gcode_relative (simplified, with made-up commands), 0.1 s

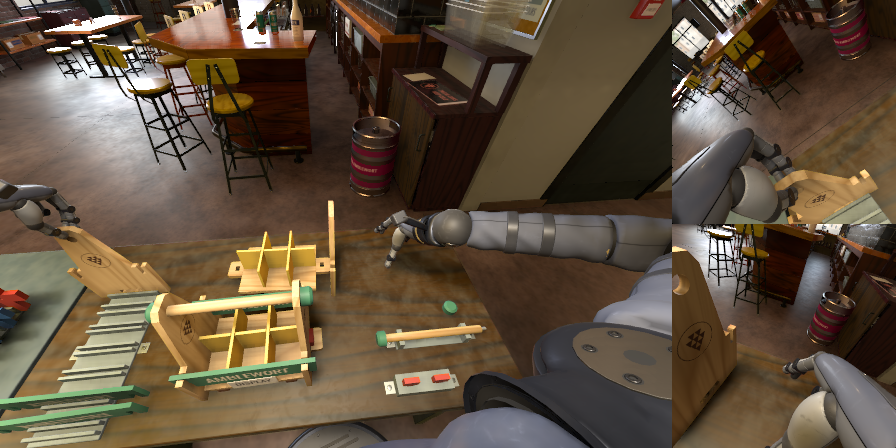R 479 -309 133, 12 36 -92, 95 -31 0, 96, tips 15 -12 123, 24 105 125, 7 106 126, -10 41 66, -21 39 59. L 666 367 276, 0 1 -100, -96 28 0, 7, tips 15 -35 124, 24 -57 126, 6 -57 125, -10 -41 56, -22 -41 51. Base. Camera 126 -29 658, 65 -26 -72, -37 -93 0

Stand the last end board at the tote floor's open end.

T2 G91 G1 X-0.7 Y-3.8 Z10.2 A0.0 B0.1 C-1.5 S0.0
T2 M100 (ring) -0.9 -2.5 -1.2
